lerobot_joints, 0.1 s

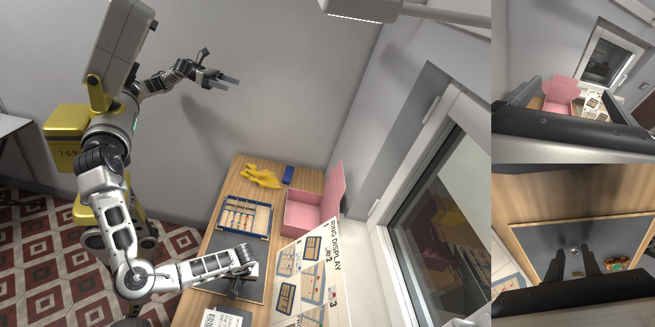R joints 28 57 -39 85 73 -75 -63, 431 -361 40, 5 22 -98, -97 23 0, 30. L joints 63 64 -31 138 52 -53 -127, 448 148 530, 85 -52 -7, -51 -85 14, 110. Torso joints 467. Base. Camera 253 -822 903, 24 77 -60, 97 -21 12
{"right_j1.pos": 27.5, "right_j2.pos": 57.3, "right_j3.pos": -39.0, "right_j4.pos": 85.2, "right_j5.pos": 73.3, "right_j6.pos": -75.5, "right_j7.pos": -63.3, "right_grip.pos": 27, "left_j1.pos": 62.7, "left_j2.pos": 63.9, "left_j3.pos": -31.4, "left_j4.pos": 137.9, "left_j5.pos": 52.3, "left_j6.pos": -52.8, "left_j7.pos": -126.8, "left_grip.pos": 100, "t1.pos": 467.4, "forward.pos": 0.0, "left.pos": 0.0, "turn_left.pos": 0.0}

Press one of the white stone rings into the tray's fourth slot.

{"right_j1.pos": 27.0, "right_j2.pos": 55.9, "right_j3.pos": -39.6, "right_j4.pos": 83.2, "right_j5.pos": 72.3, "right_j6.pos": -74.0, "right_j7.pos": -64.3, "right_grip.pos": 27, "left_j1.pos": 62.7, "left_j2.pos": 63.9, "left_j3.pos": -31.4, "left_j4.pos": 137.9, "left_j5.pos": 52.3, "left_j6.pos": -52.8, "left_j7.pos": -126.8, "left_grip.pos": 100, "t1.pos": 467.4, "forward.pos": -0.2, "left.pos": -0.1, "turn_left.pos": 0.0}
